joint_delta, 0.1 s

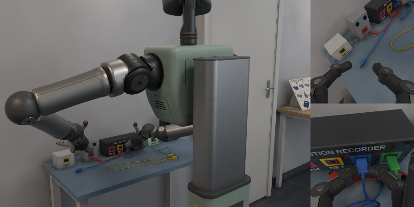R joints 24 23 -57 86 23 -50 131, 672 -123 825, 81 -3 -58, -3 -100 1, 12, tips 0 -15 143, 23 87 141, 0 14 145, -23 78 145. L joints 29 79 -70 125 2 -21 130, 513 247 936, 72 -40 -56, -65 -66 -37, 35, tips 0 27 144, 23 -102 129, 0 -26 146, -23 -102 129. Torso joints 799. Base. Camera -817 795 1423, 79 -58 -20, -59 -80 -1

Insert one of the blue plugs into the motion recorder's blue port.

R504506487502504500509488t500535478i500501500m500450460r500500500 L499501500502502499499501t500501500i500500501m500500500r500500500 B500500500
